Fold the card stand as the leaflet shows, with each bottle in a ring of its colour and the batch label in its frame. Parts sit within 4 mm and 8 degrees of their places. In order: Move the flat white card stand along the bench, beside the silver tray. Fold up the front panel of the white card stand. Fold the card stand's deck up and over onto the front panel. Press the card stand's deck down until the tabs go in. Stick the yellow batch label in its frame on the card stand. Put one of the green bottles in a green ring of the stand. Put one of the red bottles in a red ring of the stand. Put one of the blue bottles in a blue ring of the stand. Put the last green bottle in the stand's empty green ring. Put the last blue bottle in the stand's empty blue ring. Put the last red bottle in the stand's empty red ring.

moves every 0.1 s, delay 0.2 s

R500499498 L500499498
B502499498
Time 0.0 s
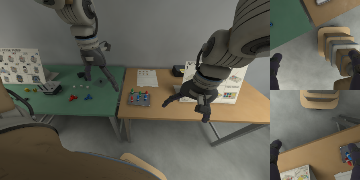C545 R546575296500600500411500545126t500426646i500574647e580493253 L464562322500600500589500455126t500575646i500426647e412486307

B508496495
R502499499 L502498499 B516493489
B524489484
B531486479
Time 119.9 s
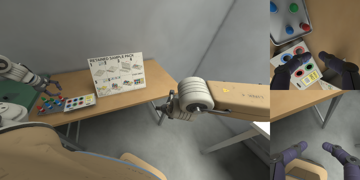C545 R543610320510584553598499482028t500477646i500522646e583533269 L367608357504592539516461591013t500515646i500485647e367525276

L477490491498527517500e499503498
L479491491498525515500e499503498
L481491490497524514500e500501499
L483492490497521512500e500501500
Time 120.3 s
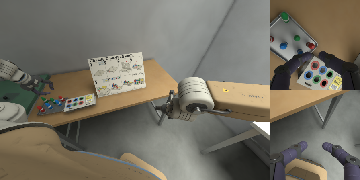C545 R543610320510584553598499482028t500477646i500522646e583533269 L358605354497593537554470579013t500515646i500485647e367526275

L485493490497520511500e499504499
L487494490497518510500e499504500
L489495491497516508500e500501501
L491495492497514507500e500502501
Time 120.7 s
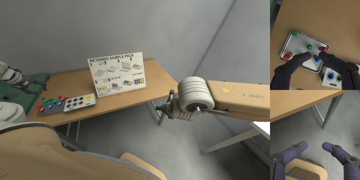C545 R543610320510584553598499482028t500477646i500522646e583533269 L350602351492593535580485558013t500515646i500485647e366527273

L493495493497513506500e500502502
L494496493498510505500e500501503
L496497494498507503500e500502502
L497497495499505502500
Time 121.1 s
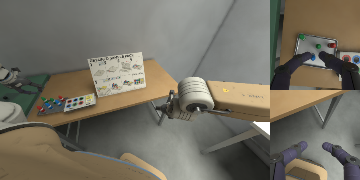C545 R543610320510584553598499482028t500477646i500522646e583533269 L345600347490594533592497538013t500515646i500485647e366527272

L499497498500503502500
L500498498500501501500
hold
hold
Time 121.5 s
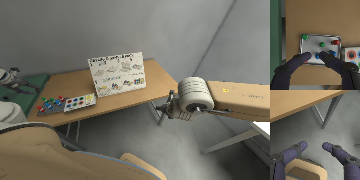C545 R543610320510584553598499482028t500477646i500522646e583533269 L344600346489594533595500532013t500515646i500485647e366527272

hold
L489513507t500511500i500490500e503498518
L477528516e506501532
L472535521e509507542
L474532519e510514540
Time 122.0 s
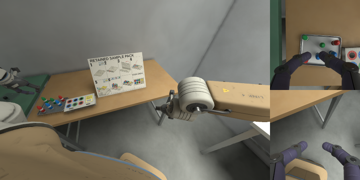C545 R543610320510584553598499482028t500477646i500522646e583533269 L341604349489594532595500532022t500520646i500482647e367527278

L484519511e507512526
L494505503
hold
hold
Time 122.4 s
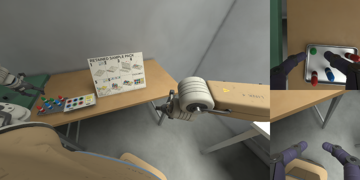C545 R543610320510584553598499482028t500477646i500522646e583533268 L333615355490594532595499532034t500526646i500476647e370531288

hold
hold
hold
L501498499
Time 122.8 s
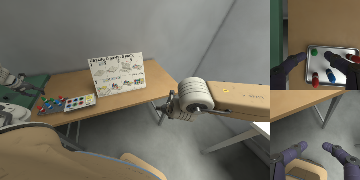C545 R543610320510584553598499482028t500477646i500522646e583533269 L332615355489594532595500532034t500526646i500476647e370531288

hold
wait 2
L501505498500493500500
L500512498500486500500
L500517498500487500500
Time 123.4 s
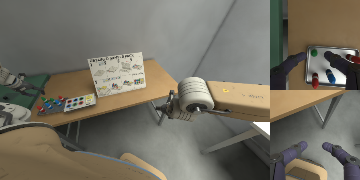C545 R543610320510584553598499482028t500477646i500522646e583533269 L332615356489594532594500533034t500526646i500476647e370531289

L501518498500492500500
L501518498
L501517499
L500509499
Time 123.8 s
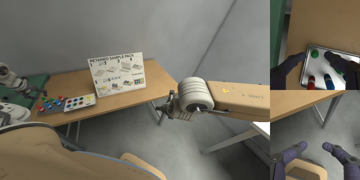C545 R543610320510584553598499482028t500477646i500522646e583533269 L332622355484594530588500547034t500526646i500476647e370534290

L501502498
hold
hold
hold
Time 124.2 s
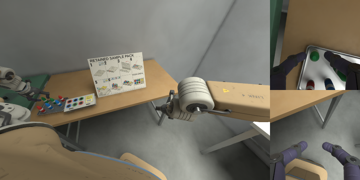C545 R543610320510584553598499482028t500477646i500522646e583533269 L332627355484594530588500548034t500526646i500476647e371535292

hold
L501498499t500495500i500506500
hold
Lt500495500i500506500
Lt500495500i500507499
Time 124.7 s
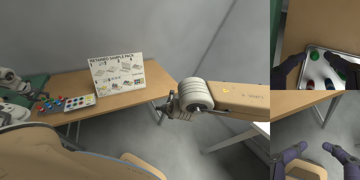C545 R543610320510584553598499482028t500477646i500522646e583533269 L332627355484594530588500548027t500522646i500479647e371536292

Lt500495500i500507500
Lt500495500
Lt500497500i500503500
Lt500496498i500507497
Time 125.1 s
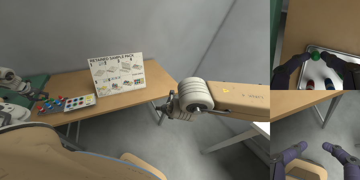C545 R543610320510584553598499482028t500477646i500522646e583533269 L332627355484594530588500548016t500518646i500485648e371536292

Lt500492497i500513494
Lt500489495i500517492
L501488499500499500500
L501470499t500488495i500516493
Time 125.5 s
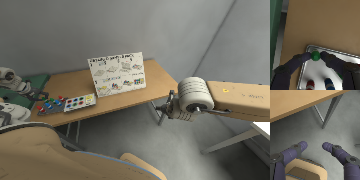C545 R543610320510584553598499482028t500477646i500522646e583533269 L332627355484594530588500548014t500517646i500486646e371536292

L502457498
L504452497500499500500t500489496
L514457496499494499500
L529467495498484498500
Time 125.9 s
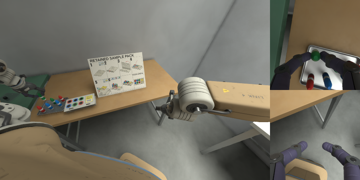C545 R543610320510584553598499482028t500477646i500522646e583533269 L332613356483594530587500549013t500516646i500486646e370530288

L540475494498478497500
L546482493498476497500e502495503
L546489492498475498500e505494510
L542494492498475499500e507497517
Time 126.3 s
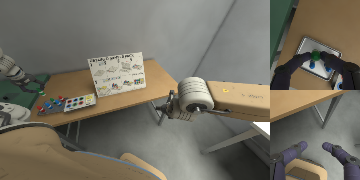C545 R543610320510584553598499482028t500477646i500522646e583533269 L347602354479595523571499570013t500516646i500486646e370525286

L541497493498475499500e508500520
L539499494499476499500e511495523
L538501493499476500500e514489524
L538502493499475500500e518485526
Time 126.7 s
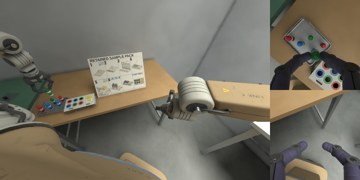C545 R543610320510584553598499482028t500477646i500522646e583533269 L363600351473596512542500591013t500516646i500486646e373523292

L540504493500474501500e522484529
L545509493501475502500e529480532
L545514493501477502500e536478534
L541519493500479502500e539482534
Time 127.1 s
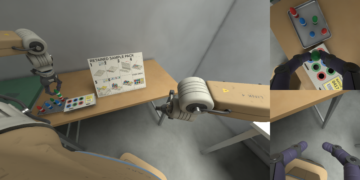C545 R543610320510584553598499482028t500477646i500522646e582533269 L379603348468595502508500600013t500516646i500486646e382515303

L531523494500484501500e534493530
L517528496500491500500
L506526497
L501514498
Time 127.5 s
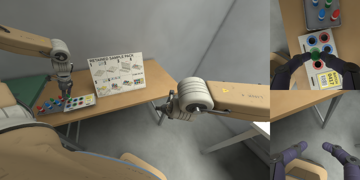C545 R542610320510584553598499482028t500477646i500522646e582533269 L392613346465594494485500599013t500516646i500486646e395512315

hold
hold
hold
hold
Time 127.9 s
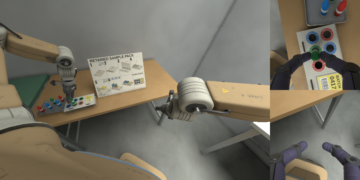C545 R542610320510584553598499482028t500477646i500522646e582533269 L393617346466594494484500599013t500516646i500486646e395514316

hold
L499498498
hold
hold
hold
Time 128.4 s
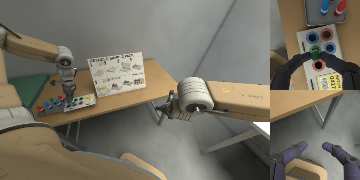C545 R542610320510584553598499482028t500477646i500522646e582533269 L392617346466594494485500599013t500516646i500486646e395514316

L499500498502500499500
L498502497504500499500
L498503497503500499500
L499503498
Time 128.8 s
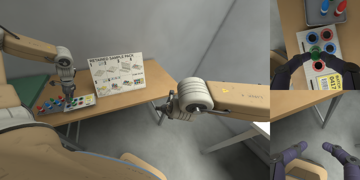C545 R542610320510584553598499482028t500477646i500522646e582533269 L392617346467594496485499599013t500516646i500486646e394514316

L500505499
L501507499
L500511499
L500514499
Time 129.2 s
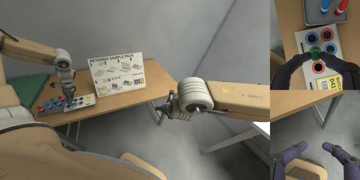C545 R542610320510584553598499482028t500477646i500522646e582533269 L391621346467594497484497599013t500516646i500486646e393516315

L500515498
L501513499
L500507499
L500502498
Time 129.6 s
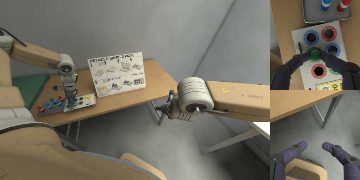C545 R542610320510584553598499482028t500477646i500522646e582533269 L391626346467594497484498599013t500516646i500486646e394519317

hold
hold
Lt500491497i500512495
Lt500497499i500504499
Lt500501500i500499500
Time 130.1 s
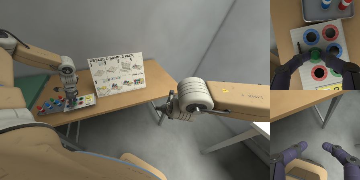C545 R542610320510584553598499482028t500477646i500522646e582533269 L391628346467595497485497599014t500517646i500486647e394520318

Lt500503500i500497500
Lt500505500i500495500
Lt500506500i500493500
Lt500503500i500495500
hold
L501496499t500499500
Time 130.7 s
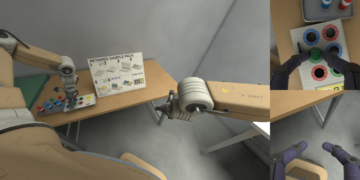C545 R542610320510584553598499482028t500477646i500522646e582533269 L391628346467595497485497599026t500523646i500480647e394520318

L500486499
L499476499
L494476500500504500500
L488481503500509499500
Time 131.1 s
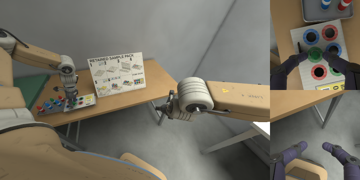C545 R542610320510584553598499482028t500477646i500522646e582533269 L391626346467595498485497599027t500522646i500479647e394519317

L479487507499517499500
L472492510499523499500
L467494511500527500500
L466494511500528501500
